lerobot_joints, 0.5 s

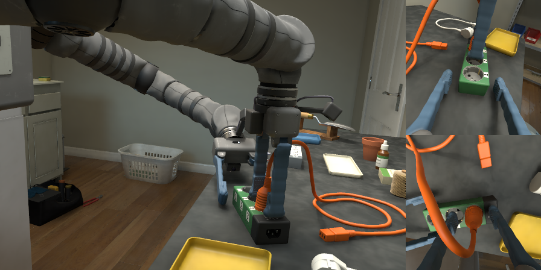R joints 90 -2 -99 59 -116 99 -170, 594 79 59, 0 1 -100, 35 -94 -1, 64. L joints 47 59 -69 95 -55 41 -91, 559 169 25, 30 -86 -41, -94 -34 1, 86. Camera 578 -484 284, -17 96 -21, 98 19 6
{"right_j1.pos": 89.7, "right_j2.pos": -2.4, "right_j3.pos": -98.7, "right_j4.pos": 58.6, "right_j5.pos": -115.7, "right_j6.pos": 98.6, "right_j7.pos": -169.8, "right_grip.pos": 52, "left_j1.pos": 47.1, "left_j2.pos": 59.2, "left_j3.pos": -68.6, "left_j4.pos": 95.1, "left_j5.pos": -55.0, "left_j6.pos": 41.0, "left_j7.pos": -90.6, "left_grip.pos": 69}

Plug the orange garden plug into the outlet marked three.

{"right_j1.pos": 99.4, "right_j2.pos": -2.3, "right_j3.pos": -99.9, "right_j4.pos": 58.9, "right_j5.pos": -108.9, "right_j6.pos": 103.6, "right_j7.pos": -172.8, "right_grip.pos": 52, "left_j1.pos": 48.5, "left_j2.pos": 68.8, "left_j3.pos": -65.1, "left_j4.pos": 100.0, "left_j5.pos": -52.7, "left_j6.pos": 47.3, "left_j7.pos": -91.4, "left_grip.pos": 69}
